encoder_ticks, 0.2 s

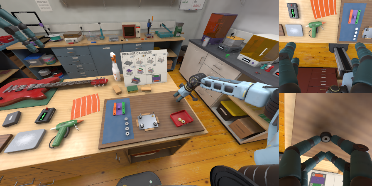R joints 95 65 -115 85 -84 53 83, 551 -384 917, 27 12 -96, -41 91 0, 18, tips 18 -16 131, 19 18 131, -19 6 128, -19 -8 128. L joints 153 29 -139 59 -42 111 -75, 477 302 1351, 0 0 -100, 0 -100 0, 112, tips 19 66 131, 19 -66 131, -19 -66 131, -19 66 131. Torso joints 746. Base. Head -10 45. Camera 135 -16 1448, 69 -12 -71, -17 -98 0
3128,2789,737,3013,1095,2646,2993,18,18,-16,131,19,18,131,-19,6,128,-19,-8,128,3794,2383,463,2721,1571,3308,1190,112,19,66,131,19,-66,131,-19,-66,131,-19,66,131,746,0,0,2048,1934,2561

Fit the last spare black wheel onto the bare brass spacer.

3197,2817,764,3077,1082,2733,3034,4,18,-13,129,19,10,129,-19,10,129,-19,-10,129,3794,2384,463,2721,1571,3308,1190,112,19,66,131,19,-66,131,-19,-66,131,-19,66,131,746,0,0,2048,1934,2561
